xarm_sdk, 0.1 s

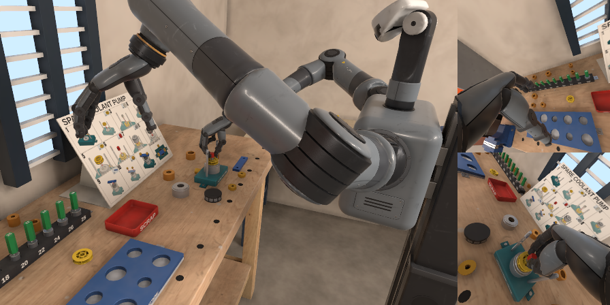R 595 -106 97, 0 1 -100, 79 62 1, 6, tips 17 36 123, 25 60 124, 6 57 124, -14 42 57. L 515 416 372, 0 0 -100, -79 -61 0, 96, tips 17 13 122, 29 -106 123, 6 -107 125, -18 -107 121. Base. Camera 73 859 588, 39 -83 -41, -89 -45 5
right.set_servo_cartesian([594.8, -105.9, 97.2, 179.7, -0.3, 128.0])
right.set_gripper_position(51)
right.move_thumb(16.6, 36.4, 122.6)
right.move_index(24.7, 60.1, 124.2)
right.move_middle(5.6, 57.3, 124.4)
right.move_ring(-13.5, 42.4, 56.9)
left.set_servo_cartesian([514.6, 415.8, 372.4, 179.8, -0.1, -52.1])
left.set_gripper_position(850)
left.move_thumb(16.9, 12.6, 122.0)
left.move_index(29.1, -106.0, 123.5)
left.move_middle(5.6, -106.9, 124.6)
left.move_ring(-18.0, -107.0, 121.0)
base.move(0.0, 0.0, 0.0)

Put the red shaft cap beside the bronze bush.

right.set_servo_cartesian([595.0, -105.8, 104.6, 179.8, -0.4, 128.0])
right.set_gripper_position(0)
right.move_thumb(21.5, 68.9, 106.2)
right.move_index(22.7, 41.0, 117.2)
right.move_middle(5.6, 40.8, 116.0)
right.move_ring(-13.5, 42.9, 56.4)
left.set_servo_cartesian([514.4, 416.0, 372.2, 179.8, -0.2, -52.1])
